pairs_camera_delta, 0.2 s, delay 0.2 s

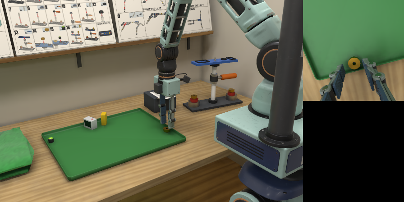R 63 80 1206, 3 93 37, -52 -30 80, 43. Base. Camera 568, -2 -93 -36

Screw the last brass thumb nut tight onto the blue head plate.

position x=+0 y=+3 z=+2 rotation rx=+0.1 ry=+0.0 rz=+0.2
